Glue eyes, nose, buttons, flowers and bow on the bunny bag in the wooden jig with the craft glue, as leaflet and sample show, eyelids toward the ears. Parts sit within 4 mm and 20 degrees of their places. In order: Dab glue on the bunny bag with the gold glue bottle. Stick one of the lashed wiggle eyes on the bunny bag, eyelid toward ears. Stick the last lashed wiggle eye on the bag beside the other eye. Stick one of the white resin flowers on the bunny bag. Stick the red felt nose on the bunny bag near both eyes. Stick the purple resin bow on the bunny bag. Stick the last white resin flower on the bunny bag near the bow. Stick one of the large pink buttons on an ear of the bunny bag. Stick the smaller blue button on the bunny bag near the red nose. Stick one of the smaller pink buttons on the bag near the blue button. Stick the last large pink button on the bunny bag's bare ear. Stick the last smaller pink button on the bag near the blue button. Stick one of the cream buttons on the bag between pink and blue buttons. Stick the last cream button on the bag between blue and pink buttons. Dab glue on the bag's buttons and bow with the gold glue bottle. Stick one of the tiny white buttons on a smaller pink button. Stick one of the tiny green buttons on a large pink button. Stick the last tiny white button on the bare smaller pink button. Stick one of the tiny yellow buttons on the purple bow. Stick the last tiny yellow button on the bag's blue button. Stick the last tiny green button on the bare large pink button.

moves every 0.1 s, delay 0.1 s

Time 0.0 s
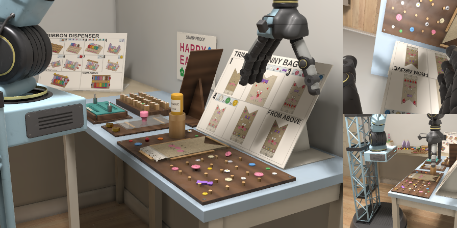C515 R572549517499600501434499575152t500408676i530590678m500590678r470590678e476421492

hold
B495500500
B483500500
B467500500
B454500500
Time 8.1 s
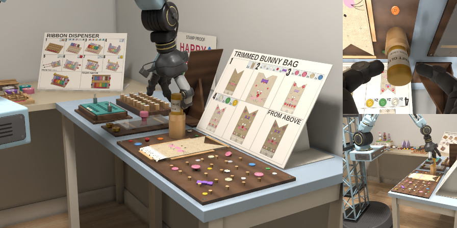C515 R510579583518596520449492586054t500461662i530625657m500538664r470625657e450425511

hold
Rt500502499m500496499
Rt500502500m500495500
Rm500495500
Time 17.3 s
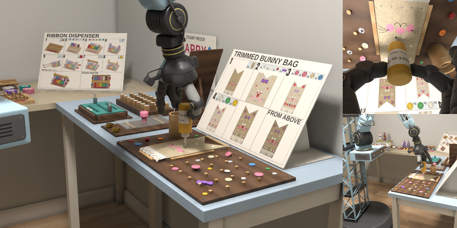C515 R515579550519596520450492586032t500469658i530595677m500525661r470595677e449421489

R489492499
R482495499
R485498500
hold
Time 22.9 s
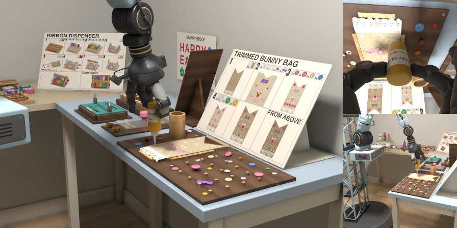C515 R494579553519596520450492586032t500469658i530595677m500525660r470595677e436415494

R503491508
R505495515
R505498512
R502499505
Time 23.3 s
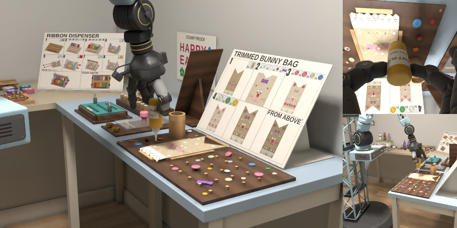C515 R495576556519596520450492586032t500469658i530595677m500525660r470595677e436415495

hold
hold
R515499495
R532498489
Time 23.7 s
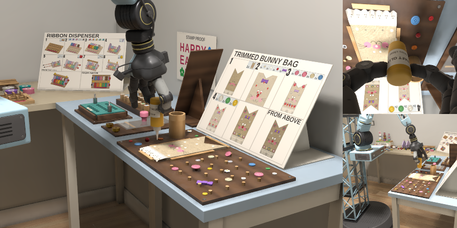C515 R495576557519596520450492586032t500469658i530595677m500525660r470595677e437415495

R550498483
R557500480
R552502481
R541504485
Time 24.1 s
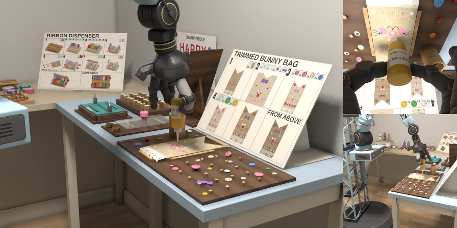C515 R516576550518596520450492586032t500469658i530595677m500525660r470595677e450421487

R522505493
R507506498
R500506500
R499505500
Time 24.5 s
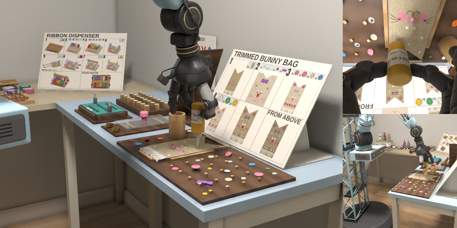C515 R524578547518596520450491586032t500469658i530595677m500525660r470595677e455423486

R500499500
R498492500
R488489496
R476492491
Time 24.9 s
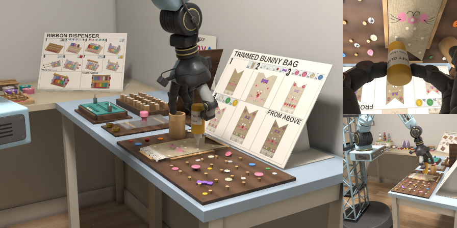C515 R524577547519596520450492586032t500469658i530595677m500525660r470595677e452422485

R462496486
R455498483
R458501484
R468503488
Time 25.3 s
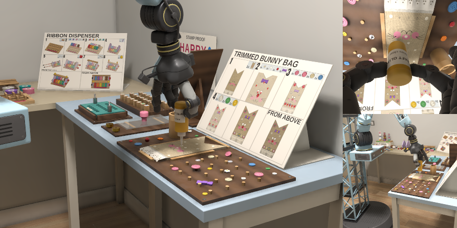C515 R508575541519596520450492586032t500469658i530595677m500525660r470595677e441416483

R483506493
R494506498
R499507500
R500506500
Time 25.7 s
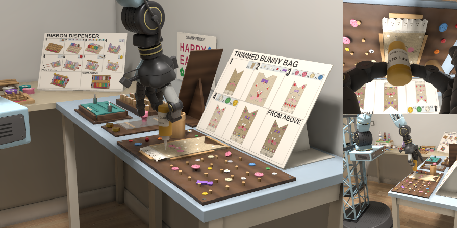C515 R501578538519596520450492586032t500469658i530595677m500525660r470595677e440415483

R500499500
R499492501
R495492509
R491496516
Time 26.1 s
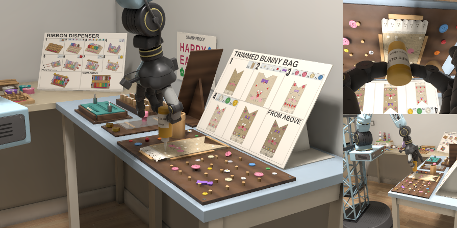C515 R501577539519596520450492586032t500469658i530595677m500525660r470595677e438415484

R493501513
R497504505
R500507500
R500507500
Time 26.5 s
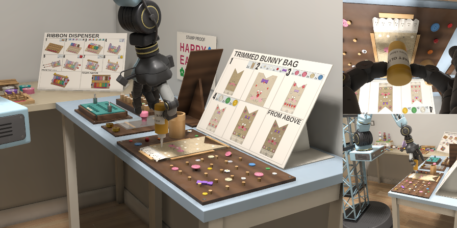C515 R499578543519596520450492586032t500469658i530595677m500525660r470595677e439415487

R500499500
R499492501
R495491509
R492496516
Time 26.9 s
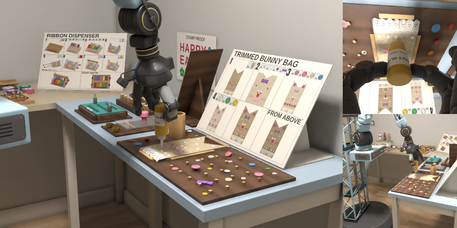C515 R499577543519596520450492586032t500469658i530595677m500525660r470595677e437415487

R493501513
R497505505
R499507500
R500506500
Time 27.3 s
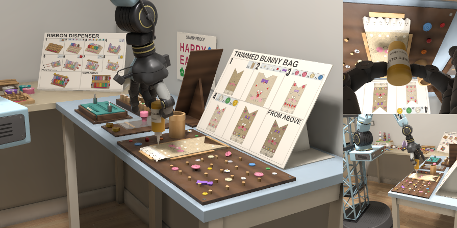C515 R496578548519596520450492586032t500469658i530595677m500525660r470595677e438415490

R500499500t500507498m500487494
R501492501
R506491509
R510495517
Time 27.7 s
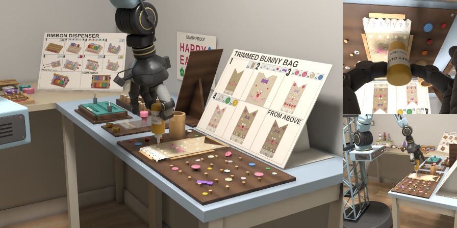C515 R497577548519596520450492586032t500469658i530595677m500524660r470595677e437415490

R508498514
R503499506
hold
hold
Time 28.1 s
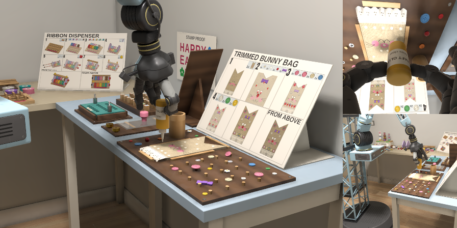C515 R499576553519596520450492586032t500469658i530595677m500524660r470595677e439416492

R503491508
R506481516
R509471525
R511467530
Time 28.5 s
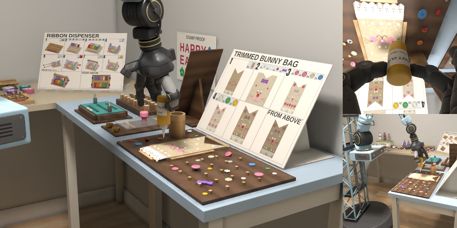C515 R501571557519596520450492586032t500469658i530595677m500524660r470595677e436414492

R513466535
R514470537
R515480541
R515493543
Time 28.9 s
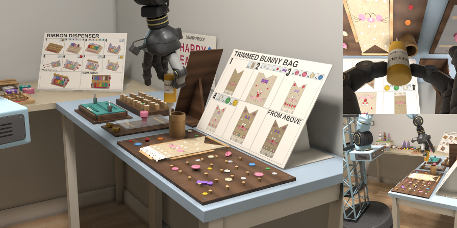C515 R506558572518596520450492586032t500469658i530595677m500524660r470595677e436415496

R511516533
R506533518
R502536506
R500528501
